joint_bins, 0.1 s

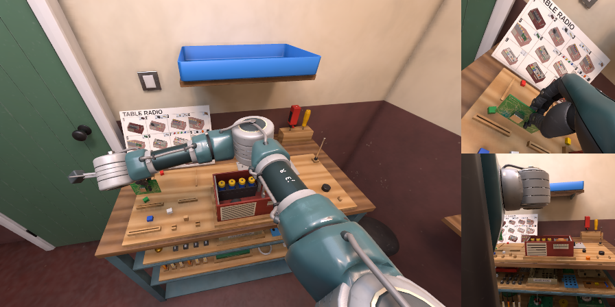R joints 89 20 -96 95 43 -91 99, 615 9 175, 13 -5 -99, 92 -36 14, 0, tips 15 41 123, 23 51 125, 7 51 125, -9 40 58, -21 40 53. Torso joints 718. Base. Head -31 40. Camera 128 -44 629, 66 -39 -64, -51 -86 0

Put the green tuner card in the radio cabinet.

130 141 131 142 132 124 126 0 128 128 128 128 128 128 128 128 128 128 128 128 128 128 128 128 128 128 128 128 128
